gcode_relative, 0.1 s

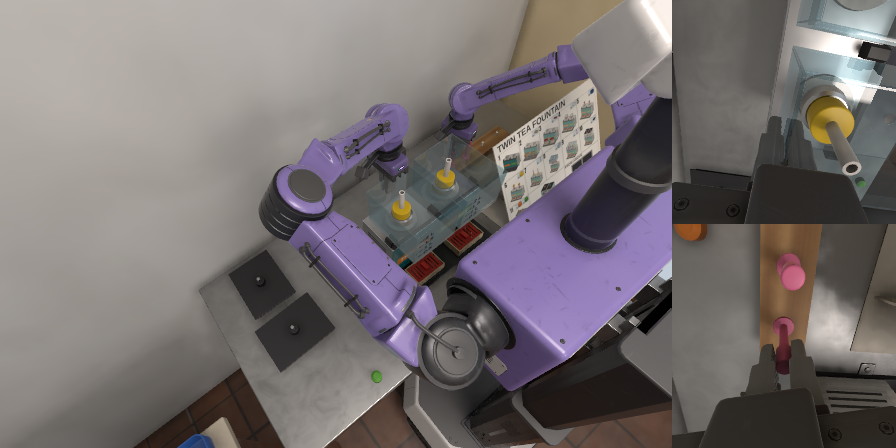R 523 -314 104, 0 0 -100, -96 -27 0, 15. L 463 10 257, -2 0 -100, -100 -1 2, 7. Base. Camera 5 389 1004, 50 -23 -83, -58 -80 -13

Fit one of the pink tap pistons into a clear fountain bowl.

T1 G91 G1 X0.0 Y0.0 Z0.0 A0.0 B0.0 C0.0 S11.1
T2 G91 G1 X0.3 Y-0.2 Z1.3 A0.0 B0.0 C0.0 S0.2
